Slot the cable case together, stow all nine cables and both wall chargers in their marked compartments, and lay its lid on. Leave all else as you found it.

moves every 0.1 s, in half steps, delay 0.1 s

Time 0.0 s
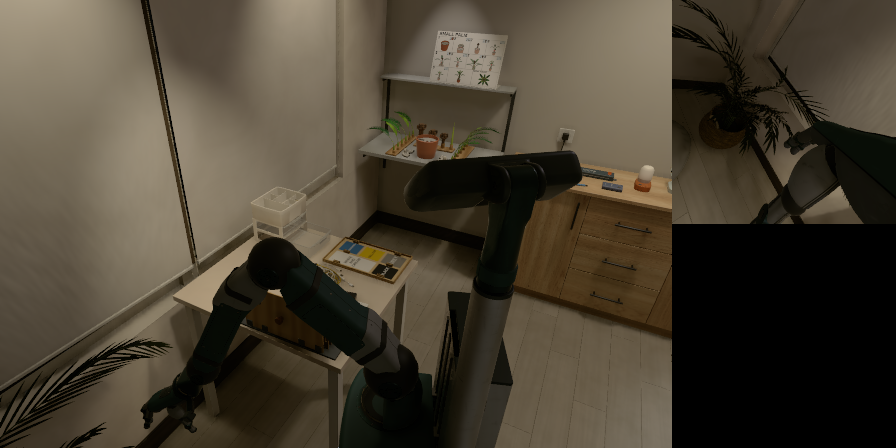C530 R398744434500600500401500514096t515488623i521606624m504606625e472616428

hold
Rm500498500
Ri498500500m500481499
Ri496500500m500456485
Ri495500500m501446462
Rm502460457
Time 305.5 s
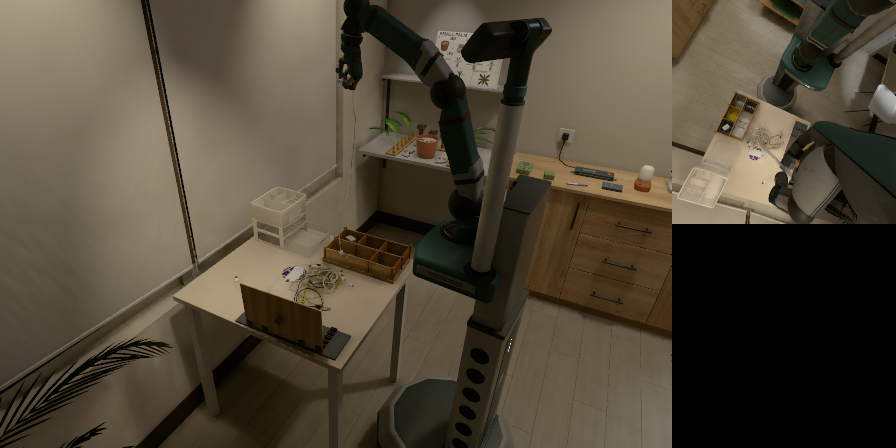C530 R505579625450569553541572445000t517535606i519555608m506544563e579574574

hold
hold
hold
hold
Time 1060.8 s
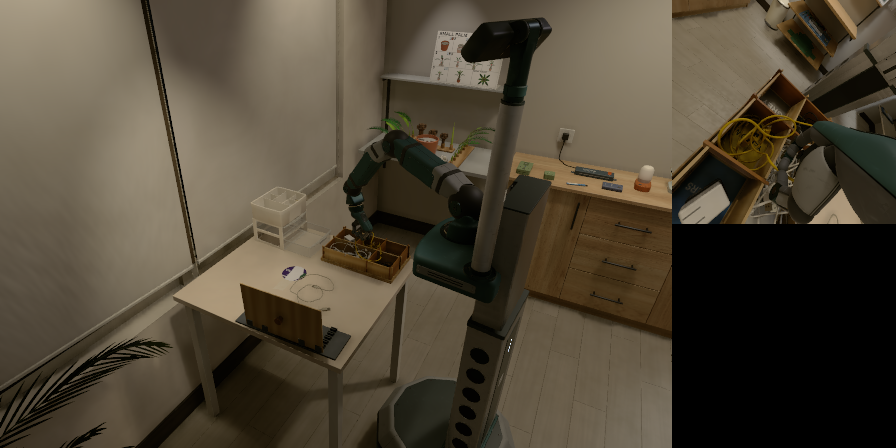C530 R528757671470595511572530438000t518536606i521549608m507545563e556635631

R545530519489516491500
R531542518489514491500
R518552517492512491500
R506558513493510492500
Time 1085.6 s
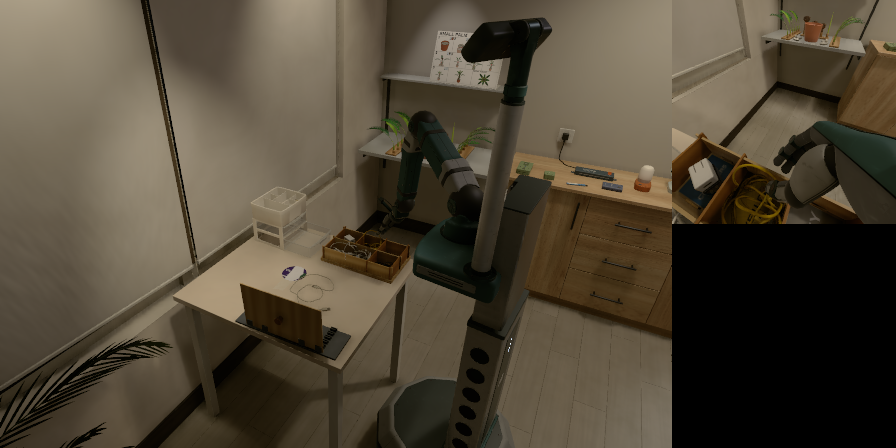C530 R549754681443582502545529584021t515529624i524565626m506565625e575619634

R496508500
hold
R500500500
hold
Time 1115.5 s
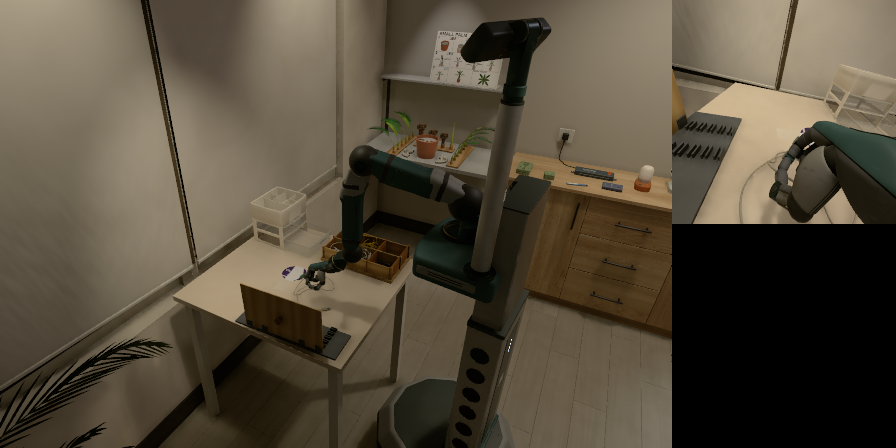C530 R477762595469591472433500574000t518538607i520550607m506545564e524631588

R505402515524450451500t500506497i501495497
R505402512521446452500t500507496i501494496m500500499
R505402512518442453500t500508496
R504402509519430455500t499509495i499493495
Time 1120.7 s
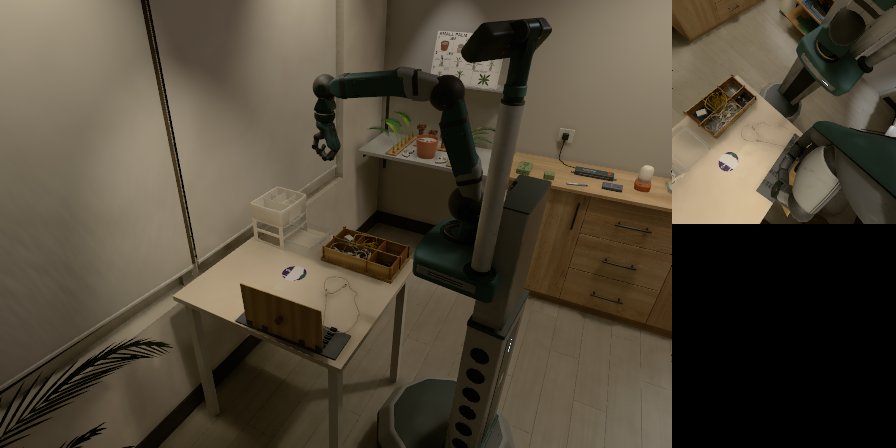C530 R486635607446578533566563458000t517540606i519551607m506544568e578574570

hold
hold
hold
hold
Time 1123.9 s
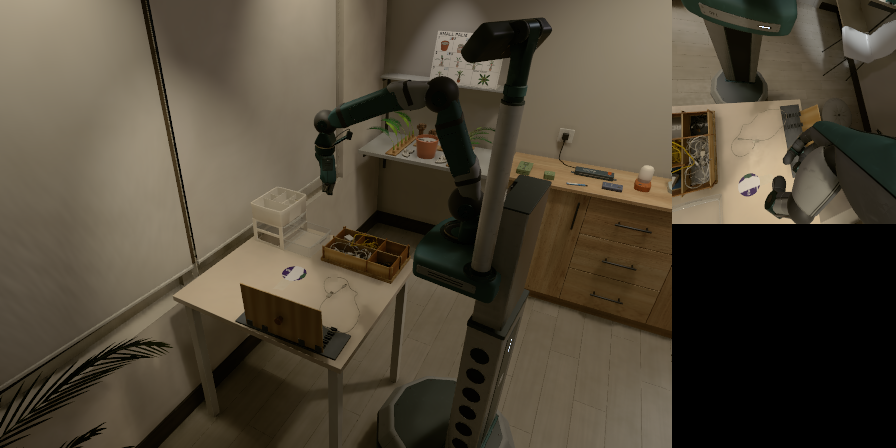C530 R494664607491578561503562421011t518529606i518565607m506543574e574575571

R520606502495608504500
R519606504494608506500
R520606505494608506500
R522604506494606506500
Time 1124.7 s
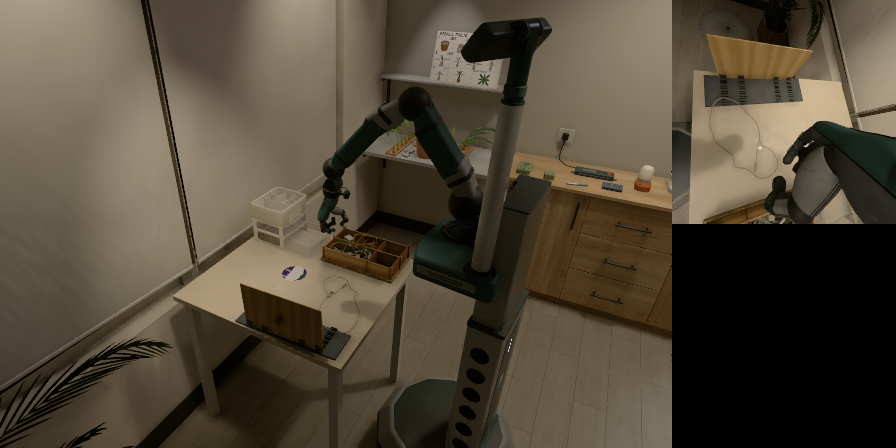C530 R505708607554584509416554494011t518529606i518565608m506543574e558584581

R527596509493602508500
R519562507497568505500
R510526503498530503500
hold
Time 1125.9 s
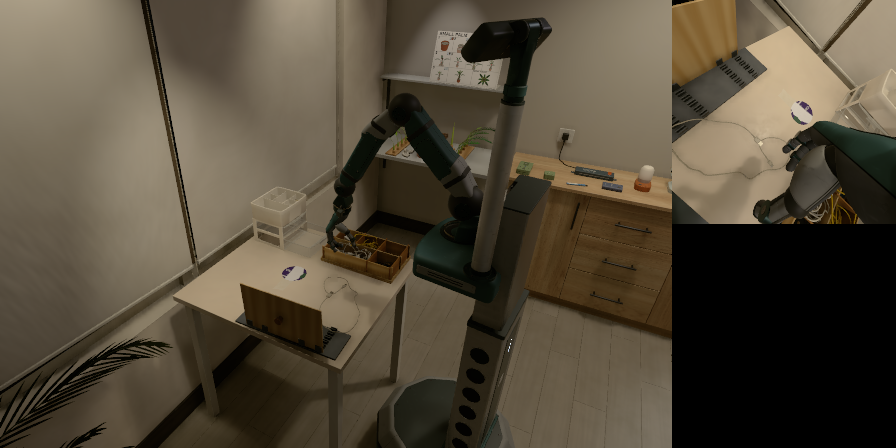C530 R509724607545586475425552541075t518499624i520599625m504579622e552591588

Ri502504500m501518501
Ri501501500
Rt499499500
Rm500501499
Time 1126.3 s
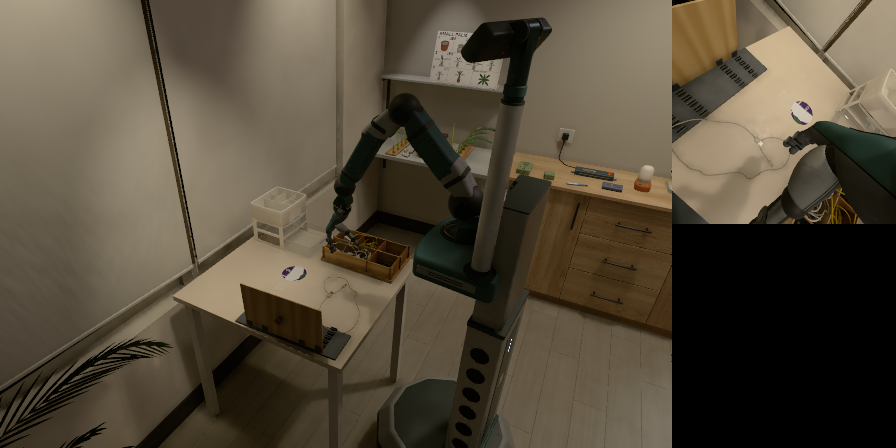C530 R509724607545586475425552541096t516488623i524605624m506606626e552591588

Rt500502501i500498501m500499500
R501514478503498506500t500516502i500488501m500488500
R506538446506498517500t500511502
R510556420508498526500t500512500i500490499m500489499
R512560412509498528500i500491500m500489500
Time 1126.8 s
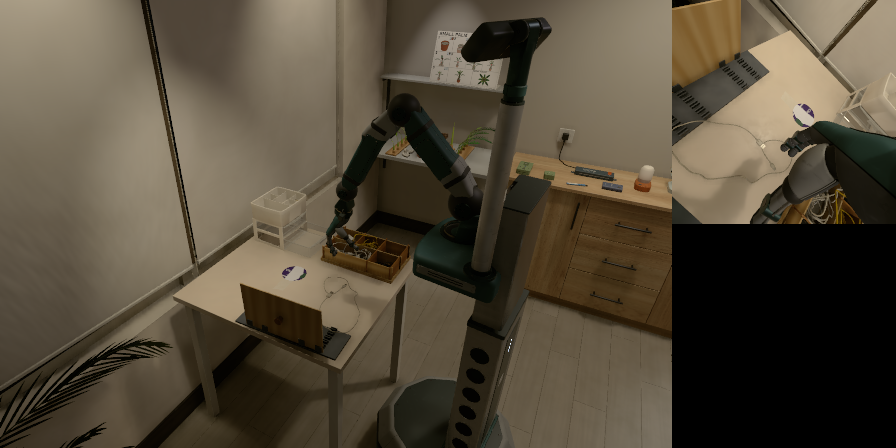C530 R509727603541588478422547541083t515497625i524594626m506597626e551591586

R510562411506496529500i500489500m500488500
R509562413504494528500t500504499i500488500m500488500
R510562411502494529500t500510500i500490500m500488500
R511562409501492531500t500512500i500488500m500488500
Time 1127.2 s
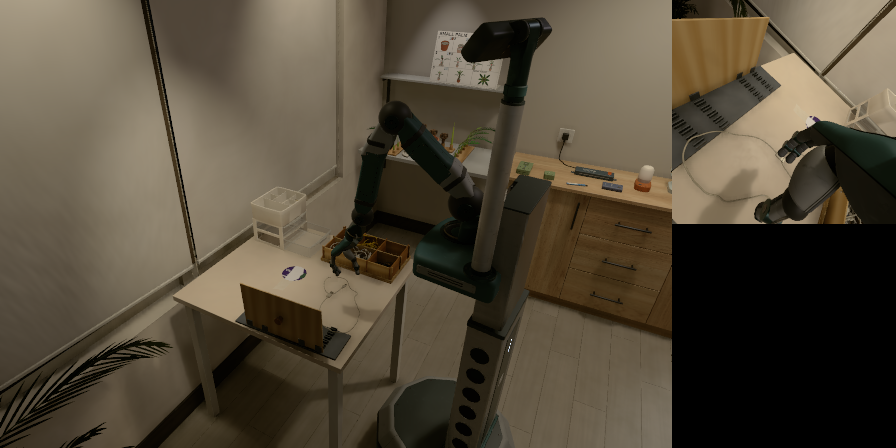C530 R511740586523596483413528540062t515505624i524581626m506583625e543596580

R511564409498492531500t500510500i500489500m500488500
R510566411496490530500t500510500i500494500m500495500
R509566417494490526500t500510500i500497500m500496500
R507568428493490524500t500501499i500497499m500498499
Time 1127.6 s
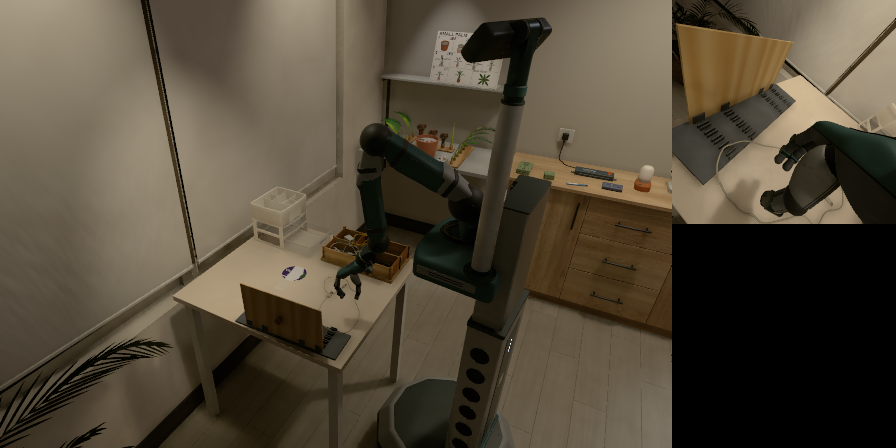C530 R512753568504599483407510535036t515518625i524568626m506569626e529611572

R505568447494492518500t500505499i500495499m500495499
R502570469t500503500i500499500m500499500
R499552486498498503500t500509498i500498499m500497499
R500526493t500502500i500502500m501502500
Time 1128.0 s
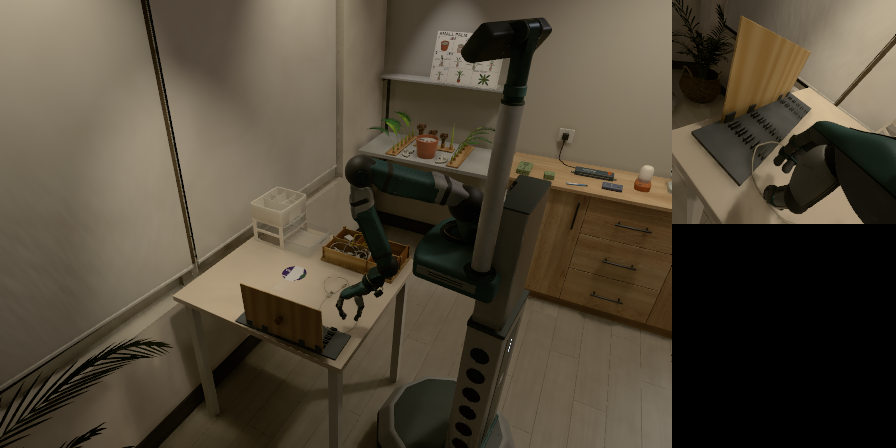C530 R513767557493598480404500529026t515524624i524565625m506565625e519632564

R501506498
Rm500502501
hold
hold
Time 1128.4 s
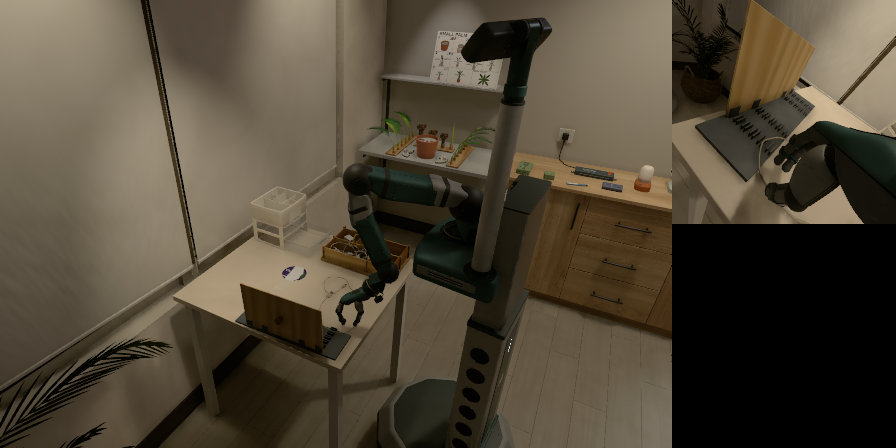C530 R513770557493598480404499529025t515526624i524566625m506567625e518636563

hold
Ri500501500
Rt500495501i500507502m500495497
Rt500485503i498520503m499483484
Rt500471501i496527501m499477467
Rt500469498i494526498m500484457
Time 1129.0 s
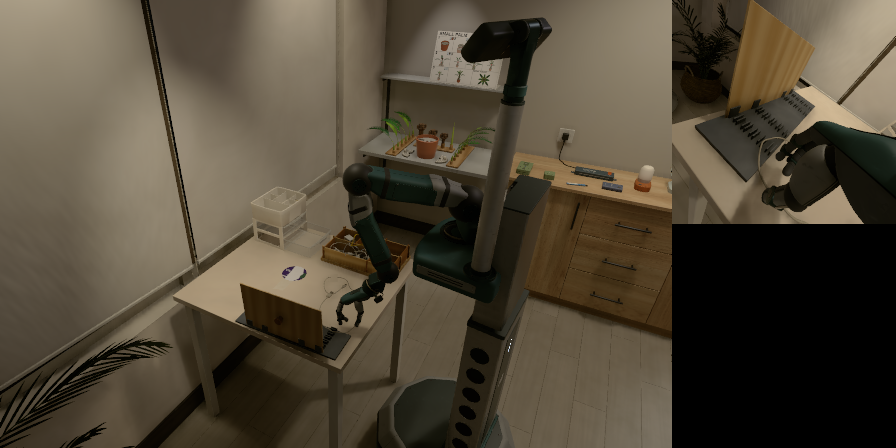C530 R513770557493598480404499529037t515516626i523581628m505554614e518636563

Rt500478497i494519496m501494471
Rt500488497m501499487
Rm501500495
Ri499502499m500501496
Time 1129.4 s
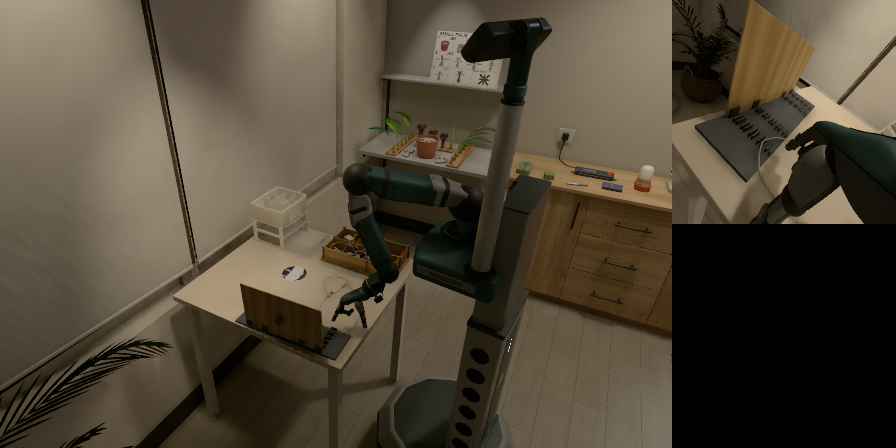C530 R513770557493598480404499529070t515488623i516605624m506543577e518636563

Rm500501497
R505498507503500499500t500511501i499494501
R518494536511498497500t500516501i499487501
R533492566517498494500t500514499i500489500
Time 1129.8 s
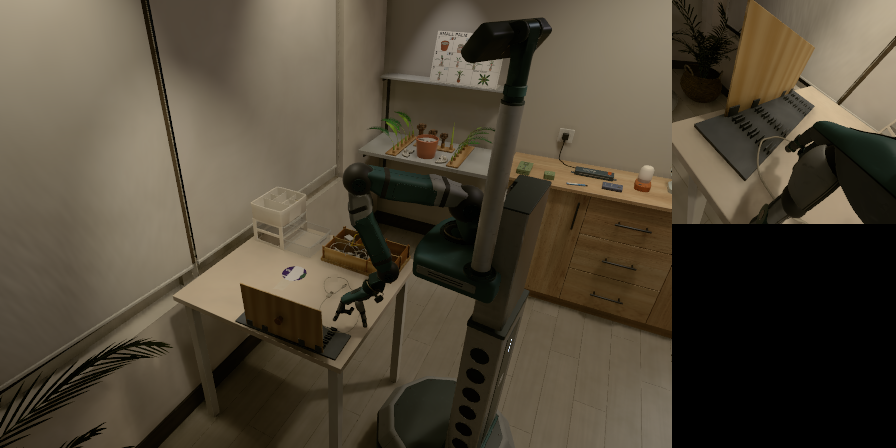C530 R514770560494598483404499528057t515498624i515596626m506544574e519635566

R542496580520498493500t500510494i500493498
R540506574520498493500t500511486i500492488
R526526550513498494500t501510484i501489482
R513544526506500497500t501511488i501490485
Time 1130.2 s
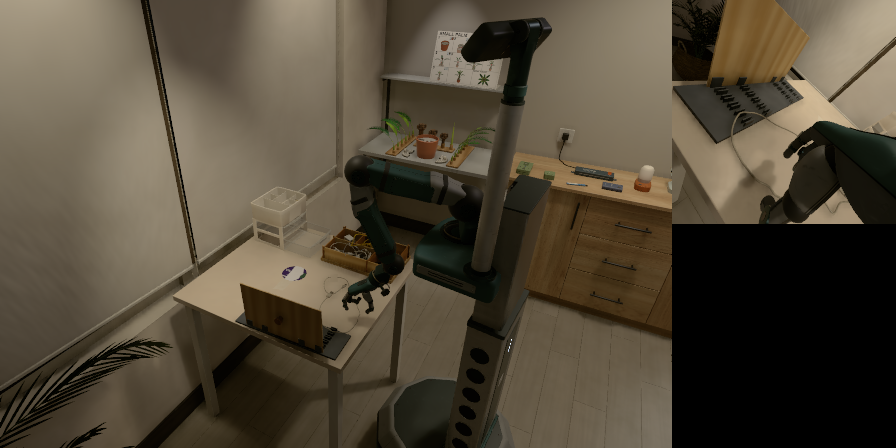C530 R521770573498600494404500527037t515512615i515583619m506544574e520635576

R503546511t501512495i501491493
R502540504t501511499i501490499
R502532501t501509500i501491500
R502526501t500499499i500499499m500500499
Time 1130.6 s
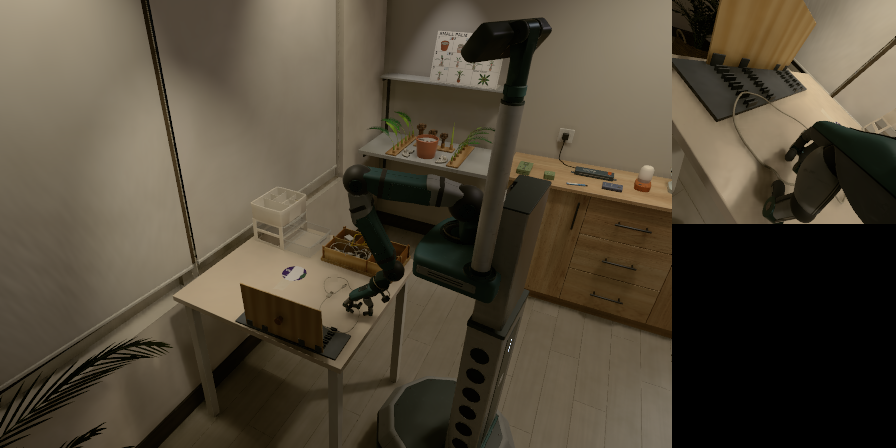C530 R522780575499600496404500527015t517526607i517569608m506544574e519646580

R499514502t500498500i501495500m500499500
Rt500500499i500498500m500500501
Rt500499500i501494499m500500499
Rt500504498i501491497m500500497
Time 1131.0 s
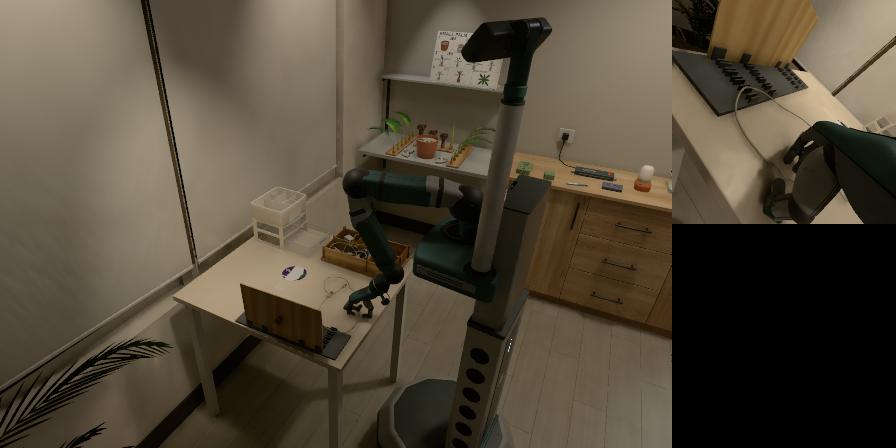C530 R522781575499600496404500527013t517526606i518565607m506543574e518647580

Rt501507498i502489497
Rt500508498i501491497m500500497
Rt501507499i501493499m500500497
Rt501506499i501495499m500500497
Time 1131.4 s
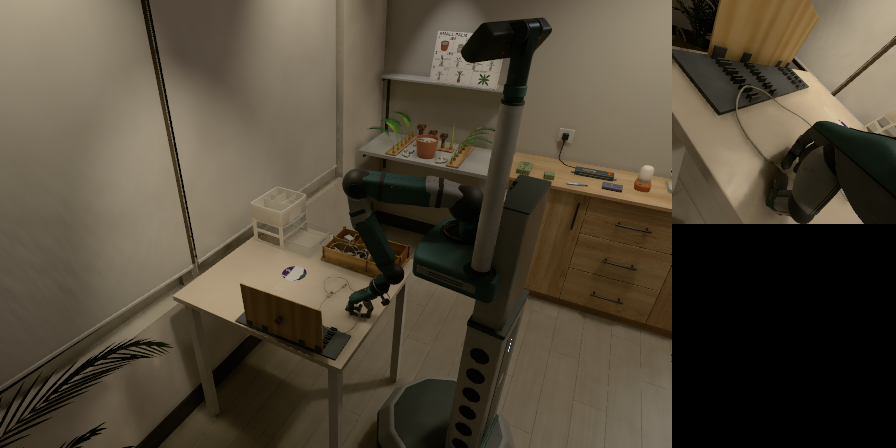C530 R522782575499600496404500527000t518534604i519553604m506543570e518648580

Rt501505499i501495500m500500497
Rt499501503i499500504m500500506
Rt499502503i499500504
Rt499503502i499498502
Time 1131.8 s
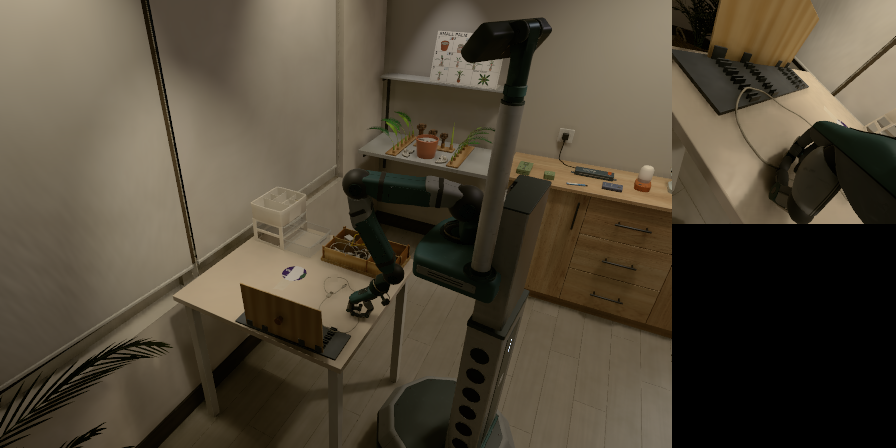C530 R522782575499600496404500527000t518537605i520551606m506543571e518648580

Rt500504501i501497500
Rt500505500
R500504500t500502499i500499499
Rt500505497i500495497m500500498
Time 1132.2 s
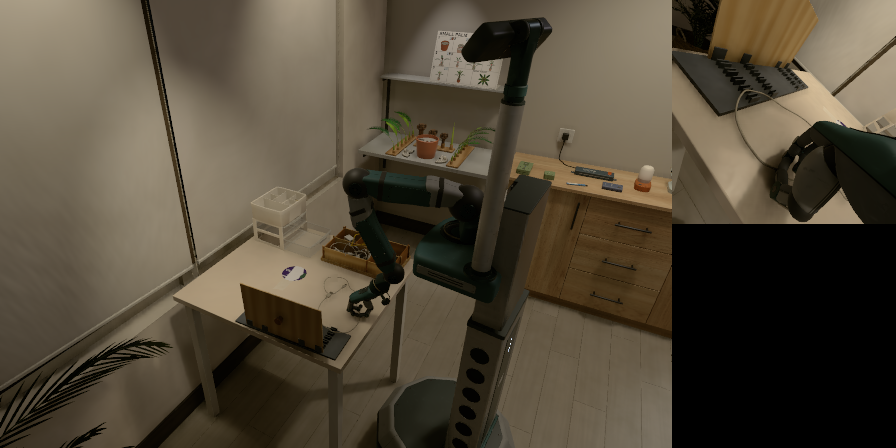C530 R522781575499600496404500527000t518538607i520551608m506543574e518647580

Rt501509494i501491494m500500497
Rt501511494i502490494m500500497
Rm500500497
Rm500500497
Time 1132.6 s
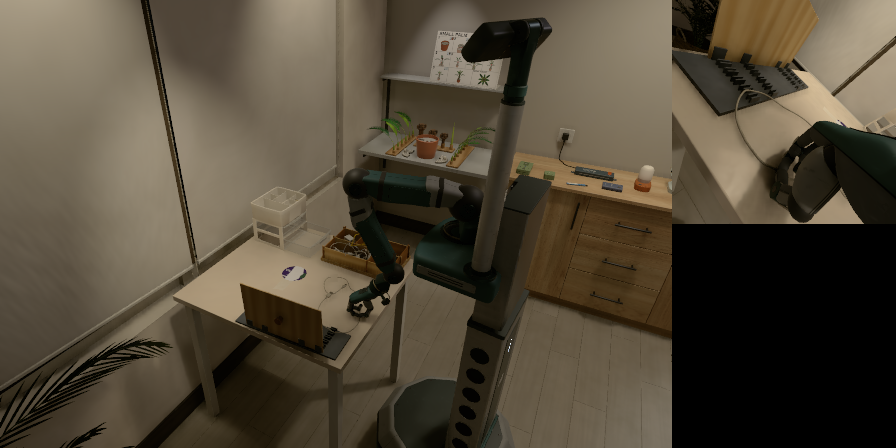C530 R522781575499600496404500527000t518538606i520550607m506543571e518647580

Rm500500497
Rm500500497
Rm500500497
Rm500500497
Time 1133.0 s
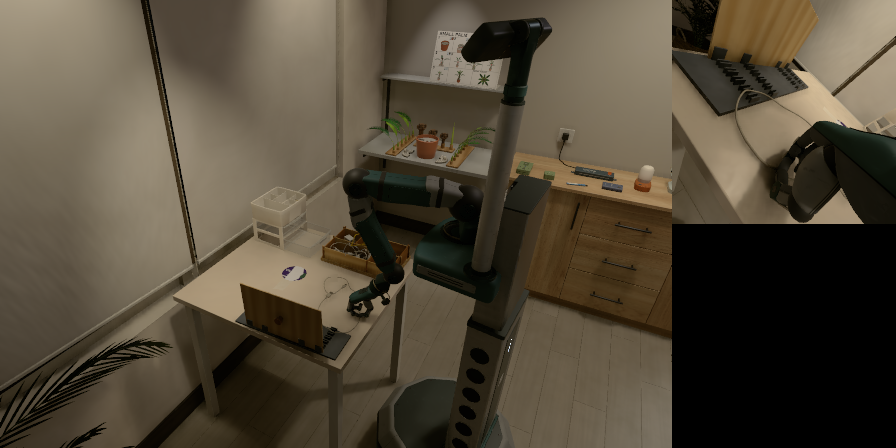C530 R522781575499600496404500527000t518538606i520550607m507543568e518647580

Rm500500497
hold
Rm500501498
R500500500
R500494500m500501499
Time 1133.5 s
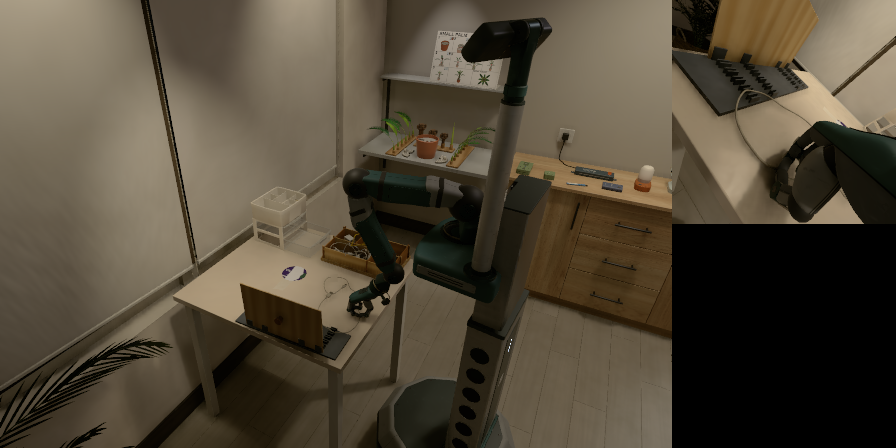C530 R522781575499600496404500527000t518538607i520550607m507544563e518647580

R500484500m500501499
R500472500
R500456500
R500446500
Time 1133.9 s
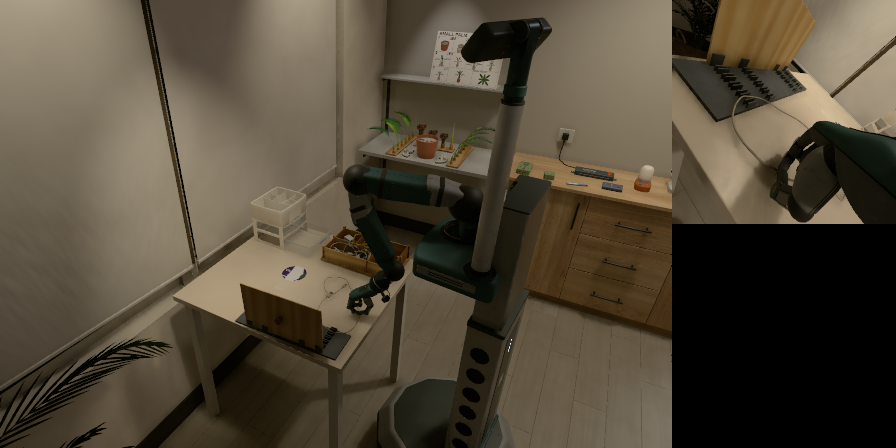C530 R522777575499600496404500527000t518538607i520550608m507545563e519644580

R500446500
R500456500
R500476500
R500492500
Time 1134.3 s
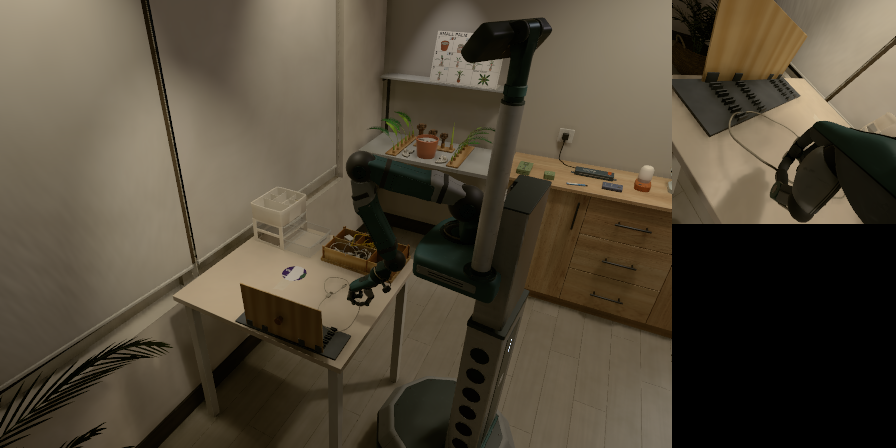C530 R522767575499600496404500527000t518538607i520550608m507545562e521633580

hold
hold
R491462504501498491500
R483424506498496483500
R480402507499496478500
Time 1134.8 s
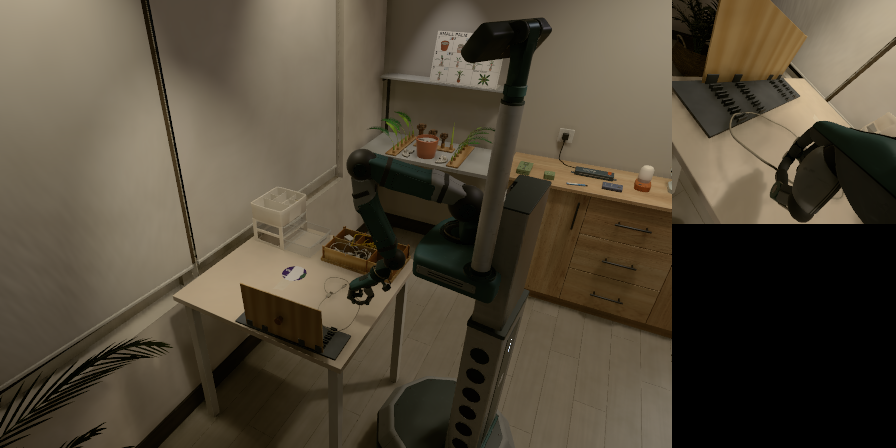C530 R522765575501600496404502527000t518538607i520550608m507545562e523628579

R482404508499494478500
R478404510500492477500
R480402511500490477500
R479400516504480477500
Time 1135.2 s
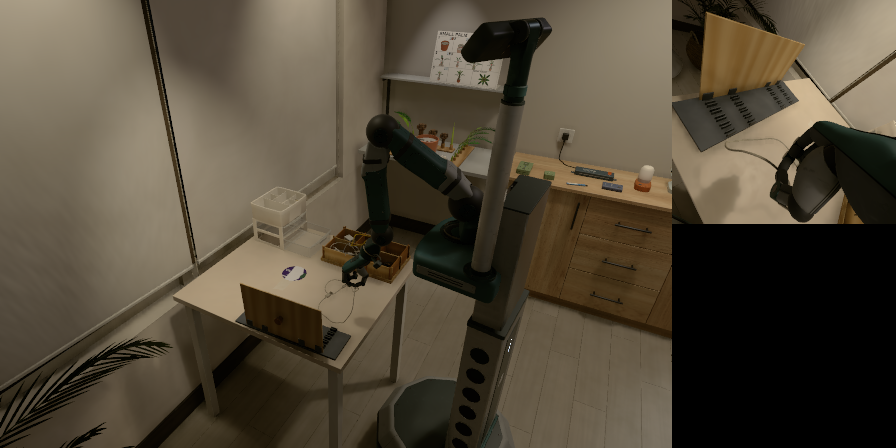C530 R518745577516599496404516523000t518538607i520550608m507545562e538600576

R479400520507470476500
R478400526510460476500
R478400529512452475500
R479400532510448476500
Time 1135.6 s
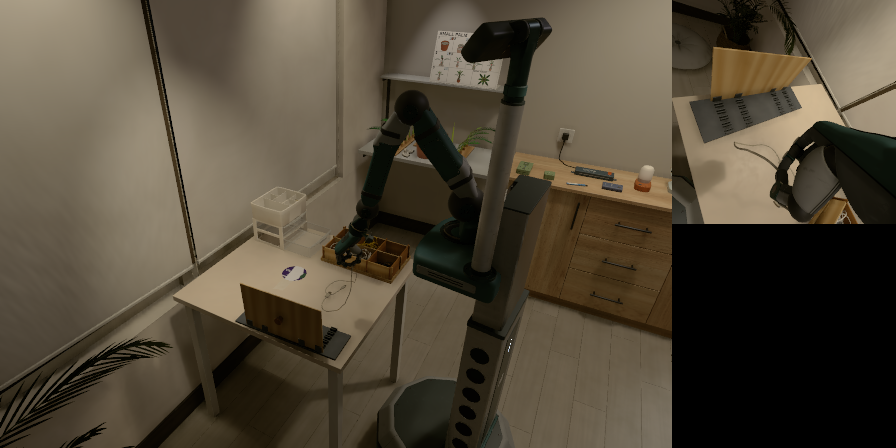C530 R514724581532595505405531506000t518538607i520550608m507545562e557583572

R479402532510448476500
R479402532507448476500
R479402532504446477500
R482402531503446479500
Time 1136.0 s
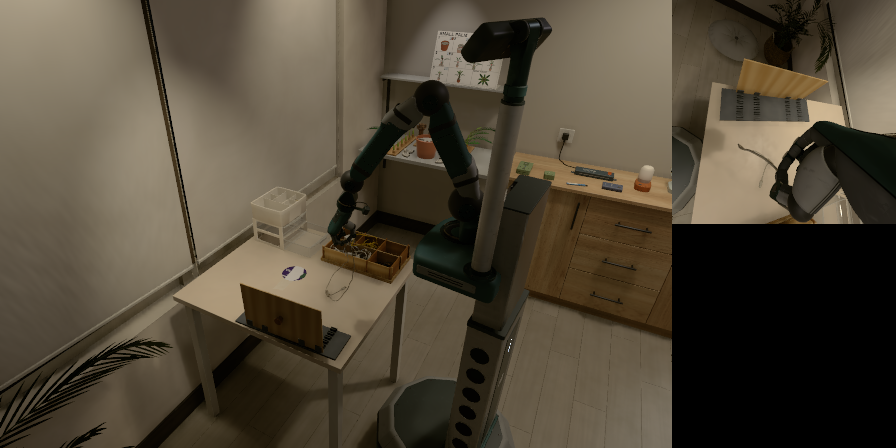C530 R511704587541588525415547475000t518538607i520550608m507545562e569577570

R482404531502444480500
R486408529500442484500
R488410525501438487500
R491414520502436492500
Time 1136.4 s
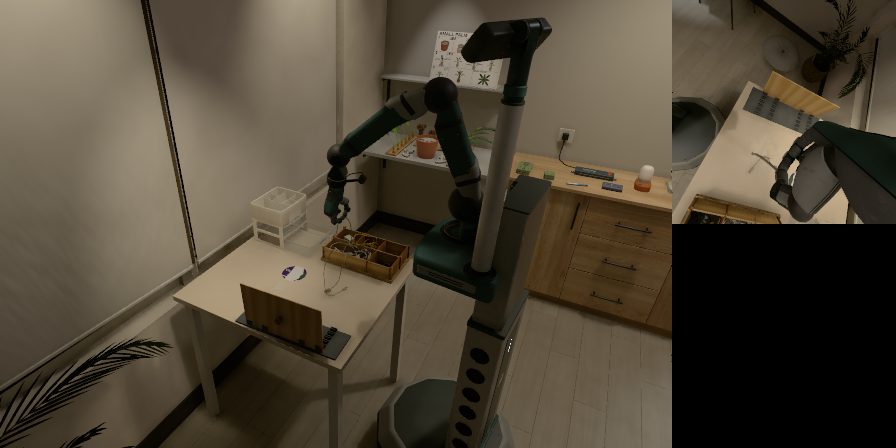C530 R507682595537581545442558443000t518538607i520550608m507545562e575575569

R492418518502434497500
R494422518502432497500
R494422518502432497500
R494422518503434499500
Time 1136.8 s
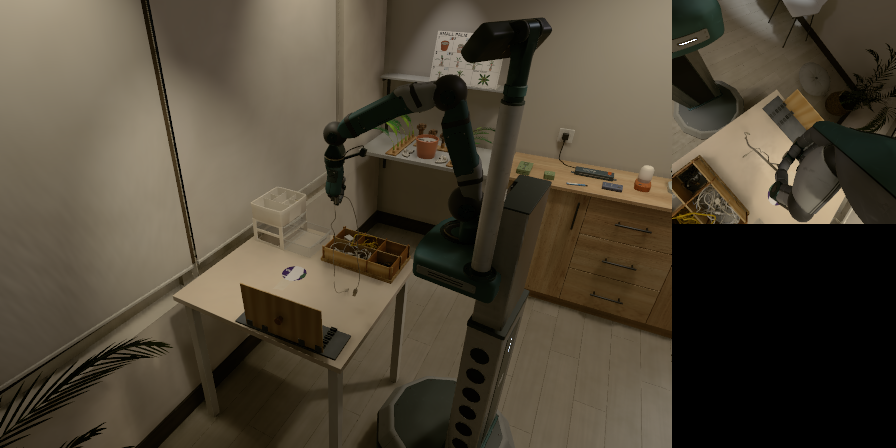C530 R505665599514580559476560424000t518538607i520550608m507545562e581573568

R496420519503434499500
R496420519503434499500
R495422520501436498500
R494422522501436498500
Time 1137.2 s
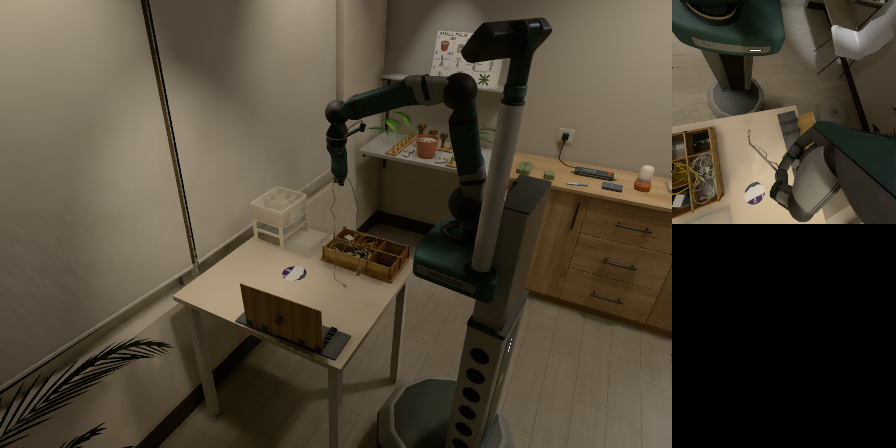C530 R503648602485579560514562422000t518538607i520550608m507545562e587572566

R495426520501440498500
R497452512501462498500
R499482506500486500500
hold
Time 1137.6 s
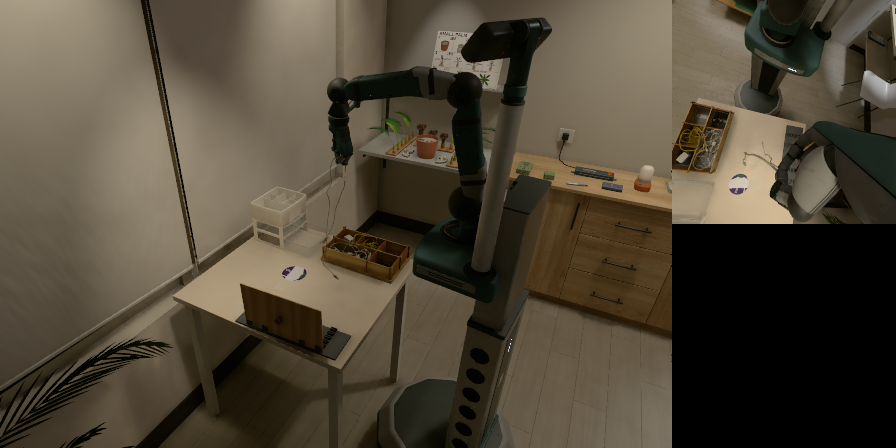C530 R501636605467578552539562432000t518538607i520550608m507545562e588571566

hold
hold
hold
hold
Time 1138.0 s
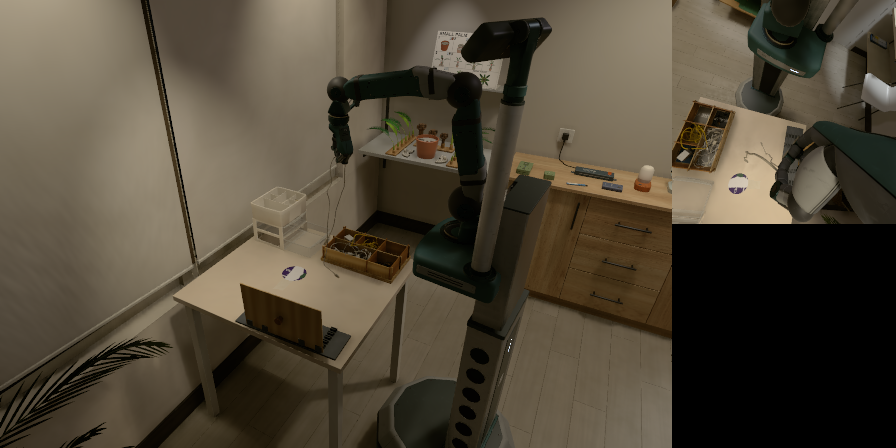C530 R501636605467578552539562432000t518539607i520550608m507545562e588571566

hold
hold
hold
hold
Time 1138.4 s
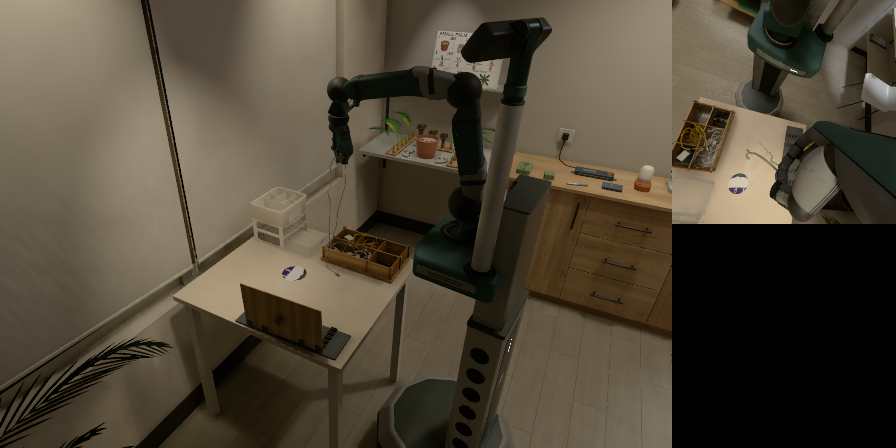C530 R501636605467578553539562432000t518539607i520550608m507545562e588571566

hold
hold
hold
hold
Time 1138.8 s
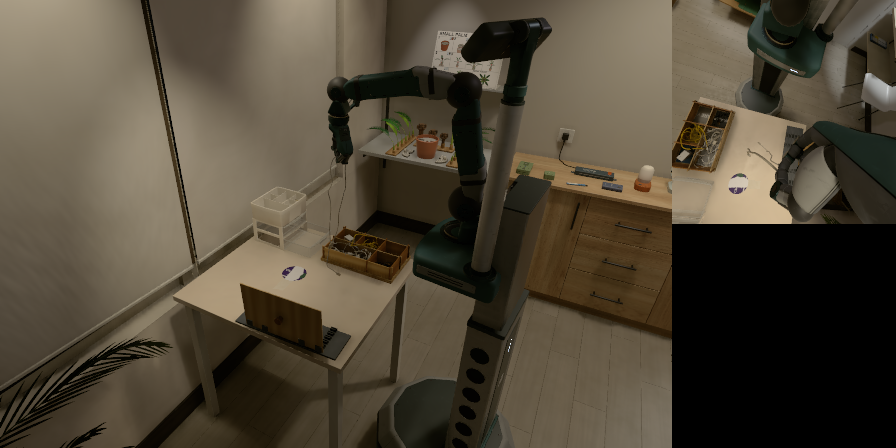C530 R501636605467578553539562432000t518539607i520550608m507545562e588571566

Rt501511493
hold
hold
hold
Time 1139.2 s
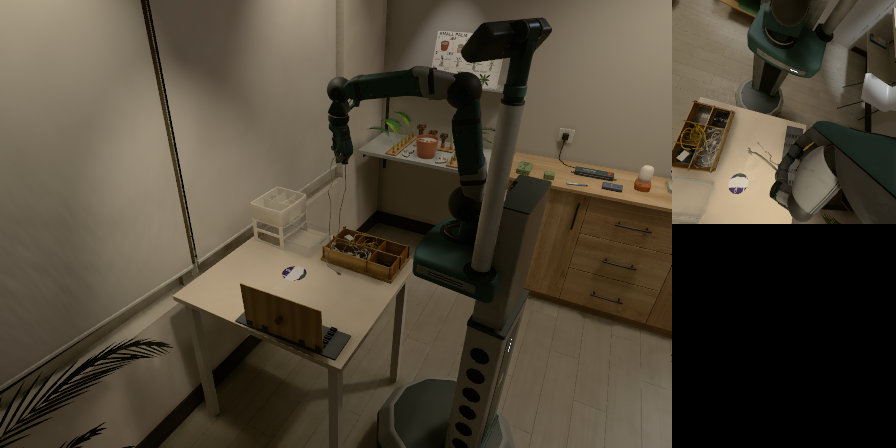C530 R501636605467578553539562432000t518538607i520550608m507545562e588571566

R512500512500502500500
R529500526500504500500
R547498543500506500500
R561498559500508500500
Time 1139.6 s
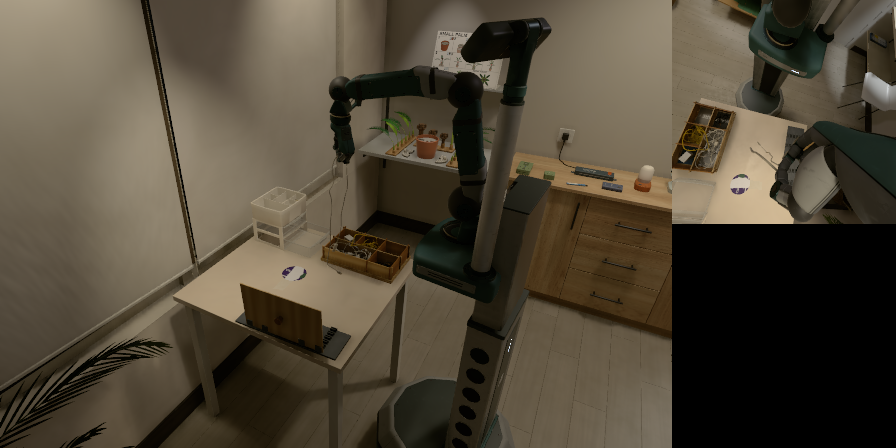C530 R505636609468578553538562431000t518538607i520550608m507545562e591571566

R577498575500512500500
R589498586500516500500
R596498593500518500500
R598498594500518500500
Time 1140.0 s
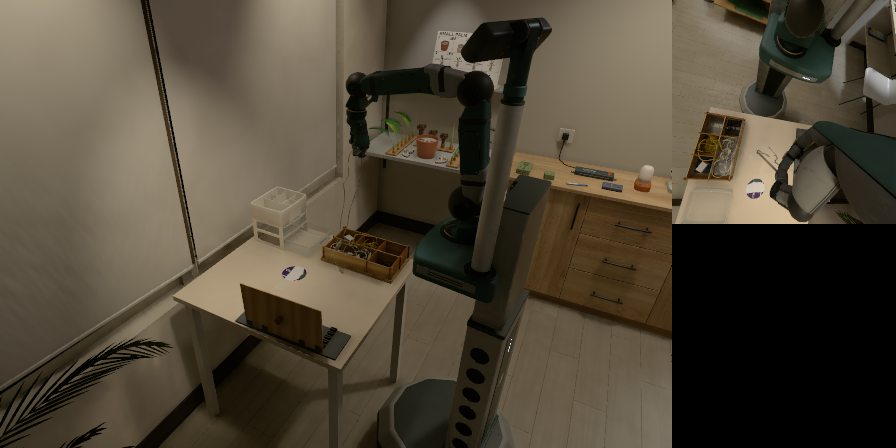C530 R518636622471578556533563429000t518539607i520550608m507545562e596570565

R598500594501520498500
R600500595501520498500
R600498595500520500500
R598498594500518500500
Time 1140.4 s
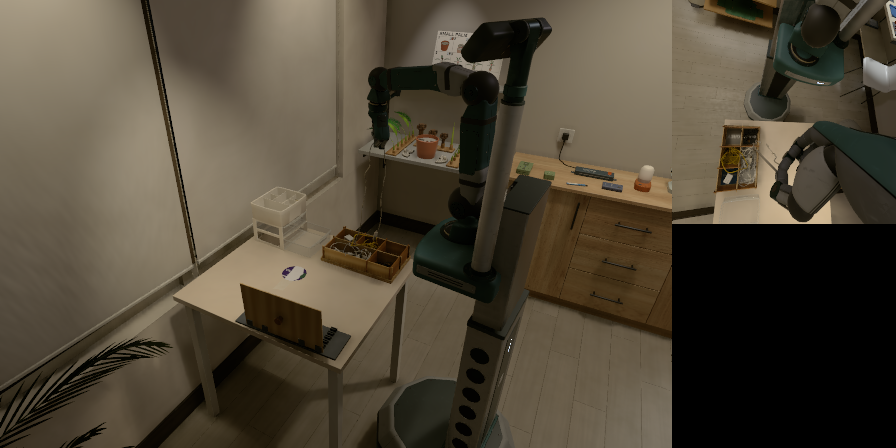C530 R538636641479578559524563426000t518539607i520550608m507545562e599570565

R589498586500516500500i502490493
R579500576500514500500
R564498561500512500500
R549500547500508500500
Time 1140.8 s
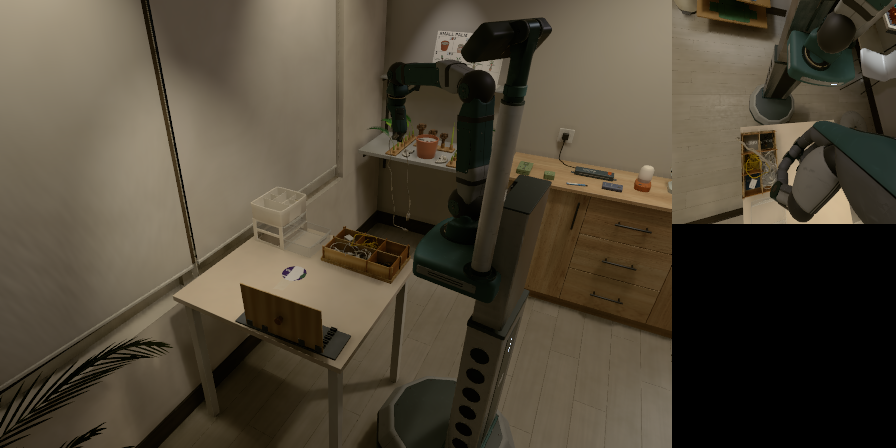C530 R558635660487578561515563423000t518539607i519550608m507545562e597571571

R530498529500506500500
R516500516
hold
hold
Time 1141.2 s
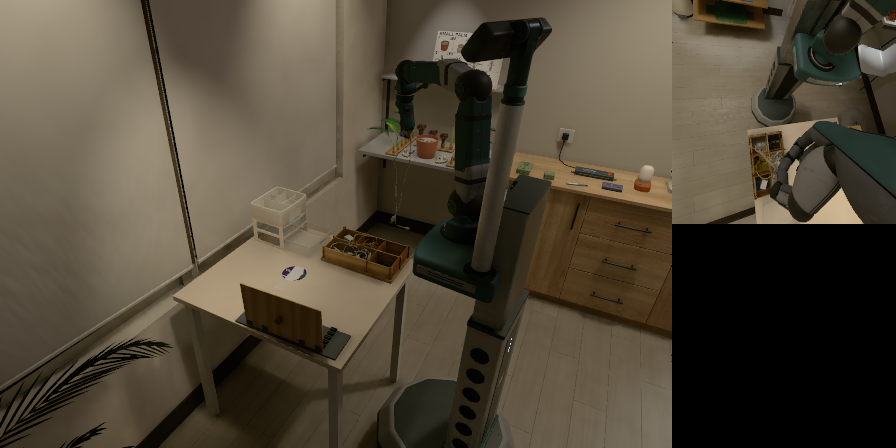C530 R564635666489578561513562423000t518539607i519550608m507545562e597571573

hold
hold
hold
hold
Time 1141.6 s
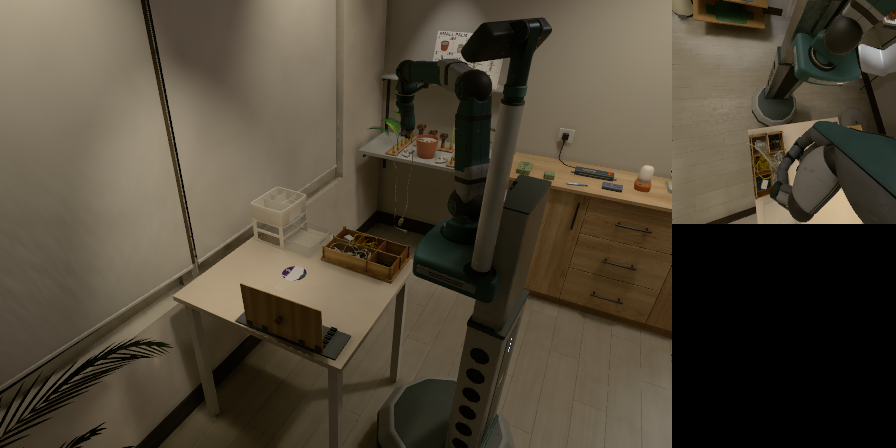C530 R564635666489578562512562423000t518539607i519550608m507545562e597571573

hold
hold
hold
hold
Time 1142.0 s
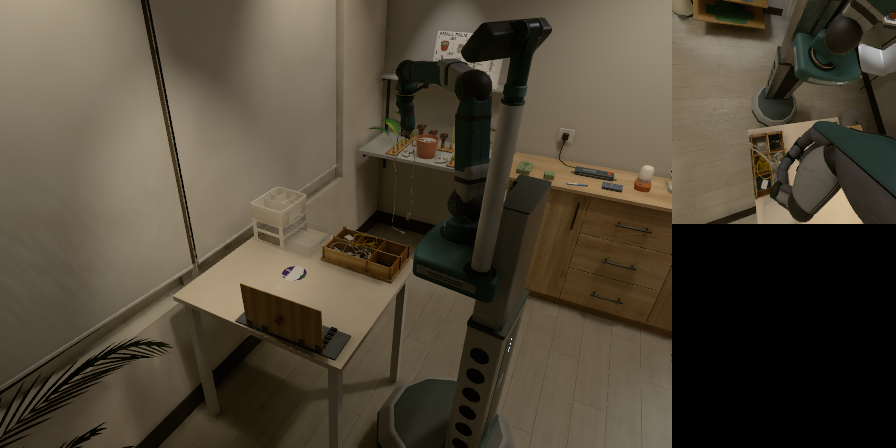C530 R564635666489578562512562423000t518539607i519550608m507545562e597571573

hold
hold
hold
hold
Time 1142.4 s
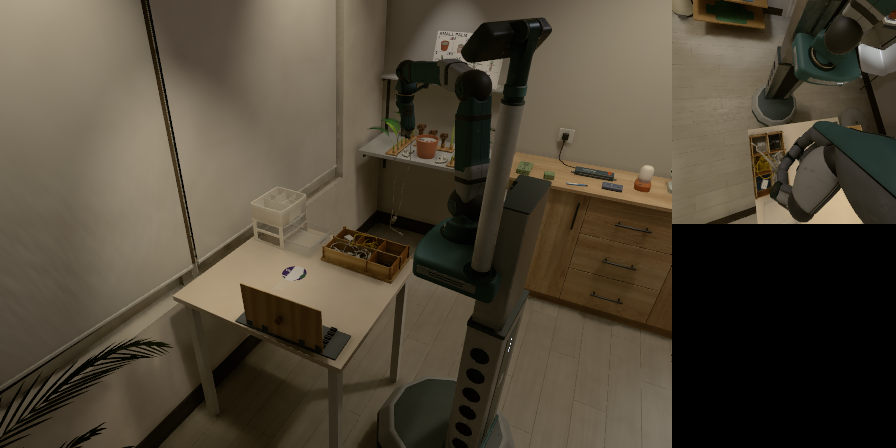C530 R564635666489578562512562423000t518539607i519550608m507545562e597571573

hold
hold
hold
hold
